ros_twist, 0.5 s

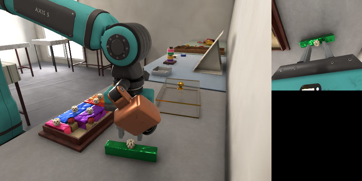R 611 79 870, 1 0 -100, 95 30 0, 38. Camera 807 -220 1137, -47 79 -38, 86 51 -1

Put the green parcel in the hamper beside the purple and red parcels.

twist: {linear: {x: 0.002, y: 0.000, z: -0.035}, angular: {x: 0.00, y: 0.00, z: 0.00}}
gripper: {position: 0.038}
